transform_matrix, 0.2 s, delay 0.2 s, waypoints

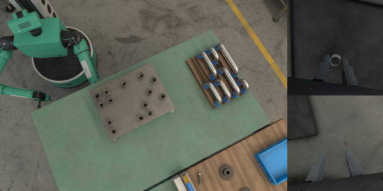R 417 -173 150, 0 -1 -100, 0 -100 1, 42. L 539 72 35, -1 0 -100, -1 -100 0, 24. Base. Camera 915 709 2081, -24 1 -97, 8 100 -1
right matrix: 1.000 -0.004 -0.004 0.417 -0.004 -1.000 -0.012 -0.173 -0.004 0.012 -1.000 0.150; gripper: 0.042
left matrix: 1.000 -0.009 -0.010 0.539 -0.009 -1.000 -0.001 0.072 -0.009 0.002 -1.000 0.035; gripper: 0.024
base: 0.000 0.000 0.000

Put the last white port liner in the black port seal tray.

right matrix: 1.000 -0.005 -0.009 0.419 -0.005 -1.000 -0.010 -0.172 -0.009 0.010 -1.000 0.149; gripper: 0.030
left matrix: 1.000 -0.002 -0.002 0.540 -0.002 -1.000 -0.001 0.073 -0.002 0.001 -1.000 0.032; gripper: 0.018
